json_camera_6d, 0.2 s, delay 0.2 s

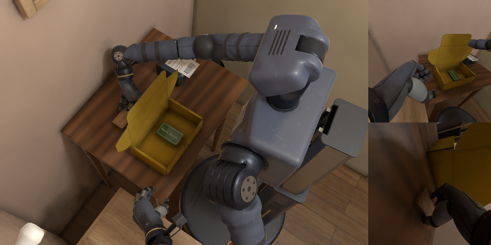R -214 -37 1386, -40 79 47, 81 54 -22, 31, tips 14 14 124, 15 77 126, 6 44 74, -10 40 66, -21 39 60. L -74 216 1057, 29 -23 93, 83 54 -12, 33, tips 15 -23 124, 21 -71 125, 4 -71 125, -12 -72 122, -27 -74 109. Base. Camera 1264, 3 -42 -91
{"right": {"position": [-0.214, -0.037, 1.386], "rotation": [0.426, -0.293, 0.856, 0.814, 0.538, -0.221], "gripper": 0.031, "thumb": [0.014, 0.014, 0.124], "index": [0.015, 0.077, 0.126], "middle": [0.006, 0.044, 0.074], "ring": [-0.010, 0.040, 0.066], "little": [-0.021, 0.039, 0.060]}, "left": {"position": [-0.074, 0.216, 1.057], "rotation": [0.478, -0.808, -0.345, 0.830, 0.544, -0.124], "gripper": 0.033, "thumb": [0.015, -0.023, 0.124], "index": [0.021, -0.071, 0.125], "middle": [0.004, -0.071, 0.125], "ring": [-0.012, -0.072, 0.122], "little": [-0.027, -0.074, 0.109]}, "base": [0.000, 0.000, 0.000]}

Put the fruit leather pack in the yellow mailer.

{"right": {"position": [-0.214, -0.042, 1.376], "rotation": [0.426, -0.293, 0.856, 0.813, 0.538, -0.221], "gripper": 0.015, "thumb": [0.016, 0.031, 0.122], "index": [0.017, 0.061, 0.123], "middle": [0.006, 0.044, 0.069], "ring": [-0.010, 0.040, 0.061], "little": [-0.020, 0.040, 0.055]}, "left": {"position": [-0.074, 0.216, 1.057], "rotation": [0.478, -0.808, -0.345, 0.830, 0.544, -0.125], "gripper": 0.033, "thumb": [0.015, -0.023, 0.124], "index": [0.021, -0.071, 0.125], "middle": [0.004, -0.071, 0.125], "ring": [-0.012, -0.072, 0.122], "little": [-0.027, -0.074, 0.109]}, "base": [0.000, 0.000, 0.000]}
